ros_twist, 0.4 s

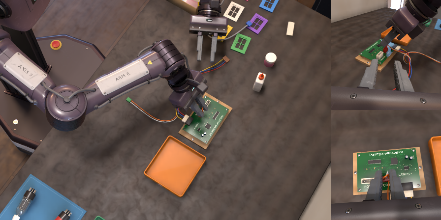R 636 -87 60, 54 -11 -84, -20 -98 0, 12. L 593 59 98, 27 -92 -28, -96 -29 0, 27. Camera 738 -666 1561, -12 34 -93, 93 37 1

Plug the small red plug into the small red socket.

right_twist: {linear: {x: 0.000, y: 0.000, z: -0.011}, angular: {x: 0.00, y: 0.00, z: 0.00}}
right_gripper: {position: 0.000}
left_twist: {linear: {x: 0.000, y: 0.000, z: 0.000}, angular: {x: 0.00, y: 0.00, z: 0.00}}
left_gripper: {position: 0.027}
